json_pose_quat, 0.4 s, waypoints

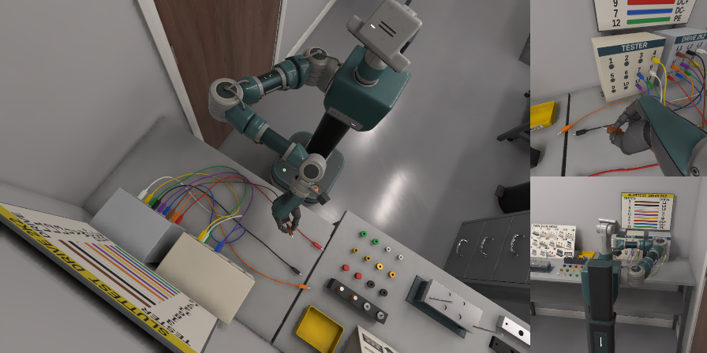R 551 57 131, 33 50 -80, 80 -60 -4, 1, tips 16 35 124, 16 57 125, 7 45 63, -10 42 57, -22 42 51. Base. Camera 704 -1 1003, -28 -11 -95, -55 84 6
{"arm": {"position": [0.551, 0.057, 0.131], "rotation": [0.158, -0.852, -0.417, -0.274], "gripper": 0.001, "thumb": [0.016, 0.035, 0.124], "index": [0.016, 0.057, 0.125], "middle": [0.007, 0.045, 0.063], "ring": [-0.010, 0.042, 0.057], "little": [-0.022, 0.042, 0.051]}, "base": [0.000, 0.000, 0.000]}

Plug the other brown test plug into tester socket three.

{"arm": {"position": [0.602, -0.017, 0.171], "rotation": [0.103, -0.924, -0.226, -0.289], "gripper": 0.000, "thumb": [0.019, 0.060, 0.114], "index": [0.020, 0.033, 0.114], "ring": [-0.010, 0.043, 0.056], "little": [-0.021, 0.041, 0.052]}}
